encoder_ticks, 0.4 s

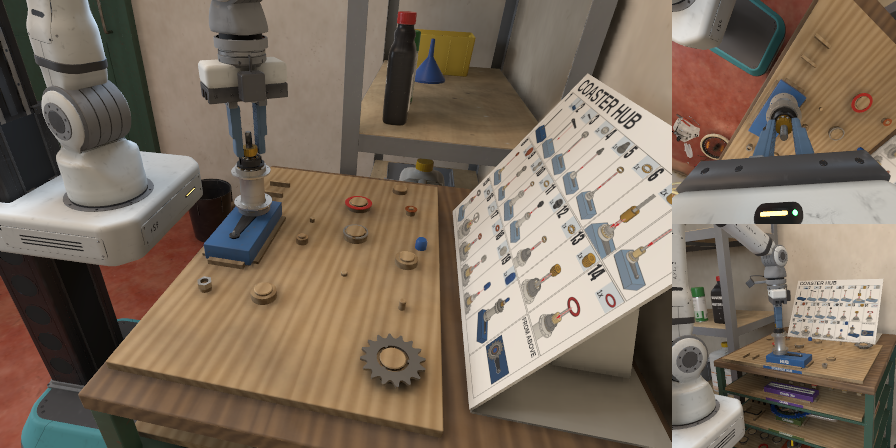R joints 17 -1 124 0 57 36, 405 -107 1012, 0 0 -100, 80 60 0, 22. Torso joints 431. Camera 618 -668 1241, -11 84 -52, 99 16 4
2244,2033,3457,2049,2702,2457,22,431

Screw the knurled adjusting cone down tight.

2241,2034,3456,2045,2705,3031,17,431
